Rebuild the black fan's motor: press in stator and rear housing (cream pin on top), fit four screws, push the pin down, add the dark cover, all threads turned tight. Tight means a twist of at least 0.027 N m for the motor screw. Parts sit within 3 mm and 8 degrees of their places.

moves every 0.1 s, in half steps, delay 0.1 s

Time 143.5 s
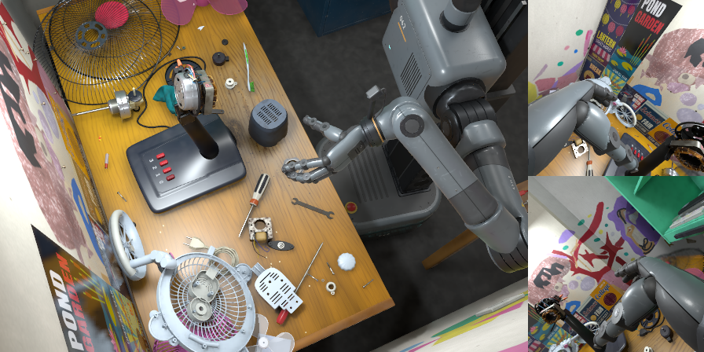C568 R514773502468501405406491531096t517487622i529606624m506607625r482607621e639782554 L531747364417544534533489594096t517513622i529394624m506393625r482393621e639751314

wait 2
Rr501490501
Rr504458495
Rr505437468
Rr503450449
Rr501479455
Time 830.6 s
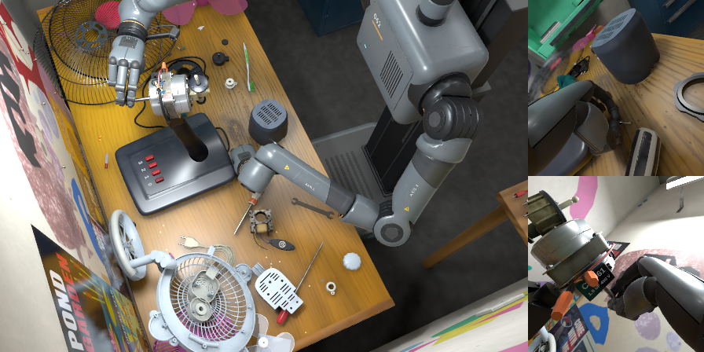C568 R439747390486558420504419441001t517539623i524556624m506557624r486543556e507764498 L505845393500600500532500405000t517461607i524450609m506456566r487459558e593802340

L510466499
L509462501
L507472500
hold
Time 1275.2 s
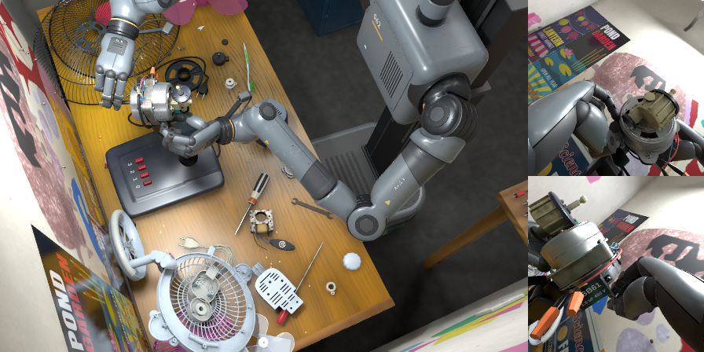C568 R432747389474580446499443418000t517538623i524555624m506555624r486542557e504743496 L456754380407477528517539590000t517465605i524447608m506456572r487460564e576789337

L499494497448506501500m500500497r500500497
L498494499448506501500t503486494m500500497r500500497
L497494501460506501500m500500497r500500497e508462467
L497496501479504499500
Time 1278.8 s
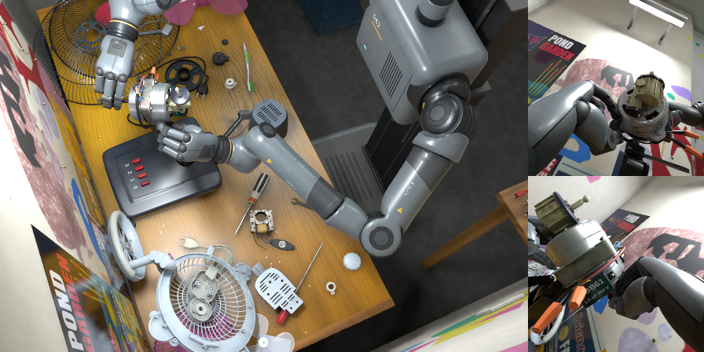C568 R431748389475580445499443418000t517542622i524550622m506551623r486542557e504744496 L455754379409492541523572566000t518462607i525446608m506456570r487460562e578780328

Lt501497499i500503499
Rm500489494 Lt500499500i500501500m500500501r500501501
L504496505503500502500t500501500i500499500
L504498505528502503500t500502500i500498500
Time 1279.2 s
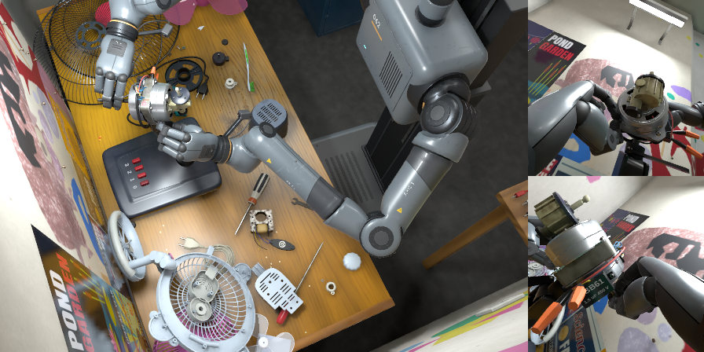C568 R431748389475580445499443418000t517541622i524550622m506550624r486542557e504744496 L455754379409492541523572566000t518462607i525446608m506456570r487459562e578781328

L506500506552504506500t500503500i500497500
Rm500489493 L506502506563504508500t500503500i500497500
L505502508560504509500t500505501i500496500
L506500506536502506500t500506501
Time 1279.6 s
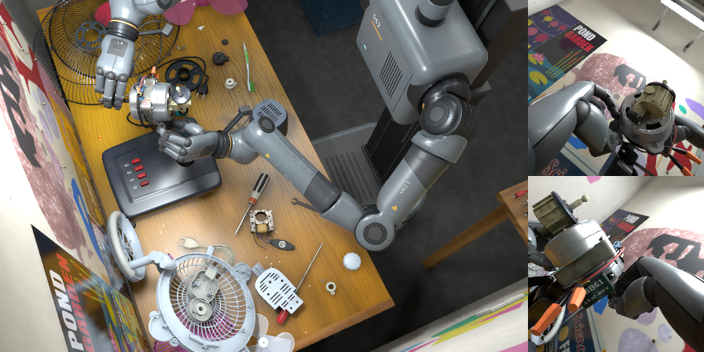C568 R432748389475580445499443418000t517542622i524550622m506550624r486542557e504744496 L455754379410474536522544587000t517463606i525443608m506456570r487460562e576790337

L506500506512502503500t501506501
Rt506531484 Lt501506501
Lt501506502
Rm500488493 L502498504
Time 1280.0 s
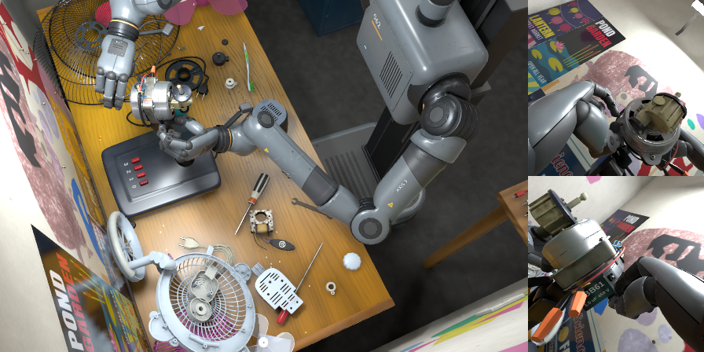C568 R432748389475580445499443418000t517542622i524550622m506550624r486542557e504744496 L456754379411469534522535591001t518466606i525441608m506456570r487460562e576792339

Lt500507502i500498500m500500501r500500501
Ri499489495 L505500503t500508502i500498501m500500503r500500503
L508500502i500498501m500500503r500500503
R501494503 L510502503t500507502m500500503
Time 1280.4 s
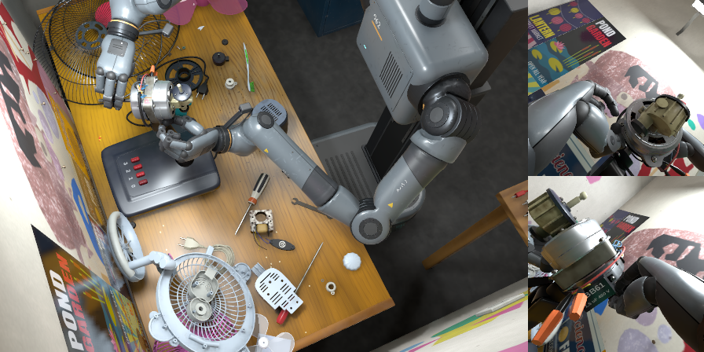C568 R432748389475580445499443418000t517542622i524550622m506550624r486542557e504744496 L456755378411469534522535591006t518470607i525439608m506456572r487460564e577792338

R501498503 L509500501t499500500r500500502
R503500502i499488494 Lt499496499r500500501
R504502500t505531483
R503504499m500486491
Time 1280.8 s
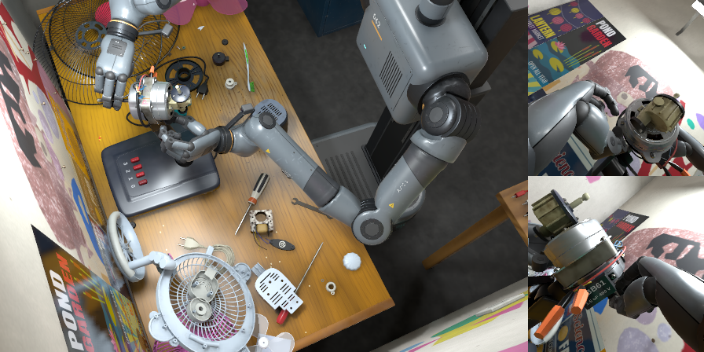C568 R431748389474580445499443418000t516543622i524550623m506550624r486542557e504744496 L457755379411469534523535591008t517472608i525438609m506456574r487460566e577792338

R503504499t505528486i499489495m500488492r500501499
R503502499t505521491i499492497m500491495 L503498499
hold
Rt505523489i499490495m500491494 L503498499
